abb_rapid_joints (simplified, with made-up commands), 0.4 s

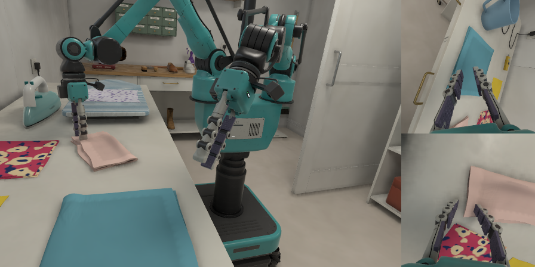R joints 66 41 135 6 90 2, 288 -684 823, 10 4 -99, 92 37 11, 49. L joints -38 67 98 10 51 74, 730 -410 939, 41 -49 -77, 50 -58 64, 26. Torso joints 99. Camera 1128 -553 1136, -89 29 -35, 28 96 8
T_ROB_R: MoveAbsJ [65.9,41.3,135.3,6.3,89.6,2.2], v10, fine, tool0;
T_ROB_R: g_MoveTo 49.0;
T_ROB_L: MoveAbsJ [-37.8,67.1,98.2,10.2,50.9,74.5], v10, fine, tool0;
T_ROB_L: g_MoveTo 26.5;
Set_torso [99.0];

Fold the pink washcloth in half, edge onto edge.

T_ROB_R: MoveAbsJ [66.3,41.0,135.1,7.0,89.7,1.8], v10, fine, tool0;
T_ROB_R: g_MoveTo 48.1;
T_ROB_L: MoveAbsJ [-37.8,66.9,98.2,10.2,50.8,74.5], v10, fine, tool0;
